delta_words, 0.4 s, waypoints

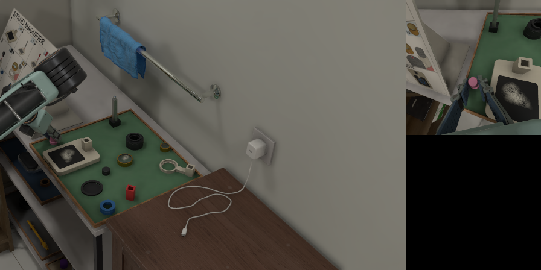R -384 1151 1433, 23 82 52, 92 0 -39, 25. Base. Camera 1933, 6 61 79, 100 -9 0

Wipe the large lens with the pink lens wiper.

R down 1 tipaway 0 close 10
